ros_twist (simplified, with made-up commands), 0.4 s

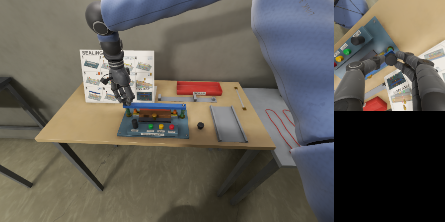R 704 157 123, 0 0 -100, 73 68 0, 25, tips 0 -22 177, 15 25 178, -15 25 178. Base. Head -4 43. Camera 139 -8 575, 72 -5 -69, -7 -100 0

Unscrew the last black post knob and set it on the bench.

twist: {linear: {x: 0.005, y: -0.002, z: -0.002}, angular: {x: 0.00, y: 0.00, z: 1.73}}
gripper: {position: 0.009}
thumb: {thumb_x: 0.000, thumb_y: 0.014, thumb_z: -0.006}
index: {index_x: 0.000, index_y: -0.010, index_z: -0.003}
middle: {middle_x: 0.000, middle_y: -0.009, middle_z: -0.001}
cmd_vel: {linear: {x: 0.000, y: 0.000}, angular: {z: 0.000}}
head: {pan: 0.00, tilt: 0.00}
